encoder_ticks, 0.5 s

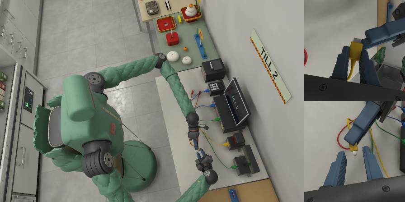R joints 16 46 -25 109 -79 71 -112, 647 -206 951, -4 86 -51, 68 40 62, 29. L joints 64 29 -91 107 -95 34 45, 634 -167 944, -6 -78 -62, -35 -57 75, 18. Torso joints 813. Base. Camera 479 -550 2468, -5 47 -88, 97 -17 -15
2227,2567,1764,3290,1151,2858,775,29,2780,2384,1011,3265,966,2440,2563,18,813,0,0,2048

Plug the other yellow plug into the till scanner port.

2329,2602,1735,3283,1138,3021,582,29,2815,2389,986,3284,632,2546,2854,0,814,0,0,2048
